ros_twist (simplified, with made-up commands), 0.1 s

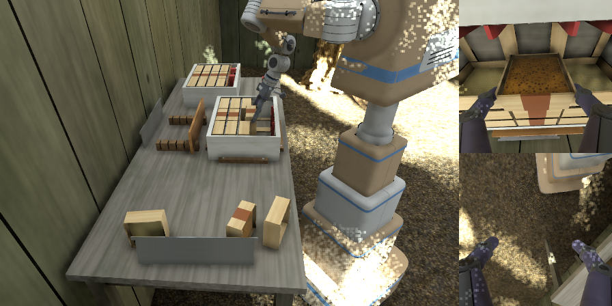R 339 -314 236, 0 0 -100, 16 99 0, 111, tips 0 -64 146, 0 64 146. L 400 273 121, 24 32 -92, -80 61 1, 102, tips 0 60 147, 0 -59 147. Base. Camera -513 956 728, 70 -42 -58, -54 -84 -4

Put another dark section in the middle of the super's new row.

right_twist: {linear: {x: 0.000, y: 0.000, z: 0.000}, angular: {x: 0.00, y: 0.00, z: 0.00}}
right_gripper: {position: 0.111}
right_thumb: {thumb_x: 0.000, thumb_y: 0.000, thumb_z: 0.000}
right_index: {index_x: 0.000, index_y: 0.000, index_z: 0.000}
left_twist: {linear: {x: -0.002, y: 0.004, z: -0.043}, angular: {x: 0.00, y: 0.00, z: 0.00}}
left_gripper: {position: 0.087}
left_thumb: {thumb_x: 0.000, thumb_y: 0.000, thumb_z: 0.000}
left_index: {index_x: 0.000, index_y: 0.000, index_z: 0.000}
cmd_vel: {linear: {x: 0.000, y: 0.000}, angular: {z: 0.00}}
